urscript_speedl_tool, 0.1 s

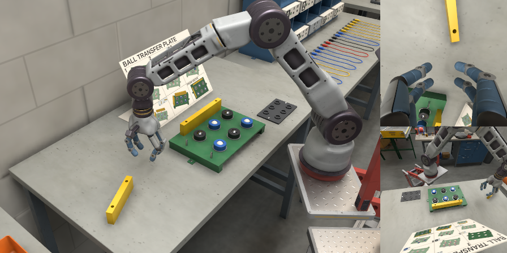R -133 776 942, 1 100 0, -92 1 40, 44, tips 18 -30 146, 18 30 146, -18 30 146, -18 -30 146. Base. Camera 892, 1 58 81, 100 -1 0

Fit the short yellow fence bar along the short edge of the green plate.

speedl(in_tool([0.226, 0.042, 0.020, 0.04, 0.01, -0.16]), a=5)
rq_move(166)
set_thumb([0.000, 0.000, 0.000])
set_index([0.000, 0.000, 0.000])
set_middle([0.000, 0.000, 0.000])
set_ring([0.000, 0.000, 0.000])
set_base([0.000, 0.000, 0.00])
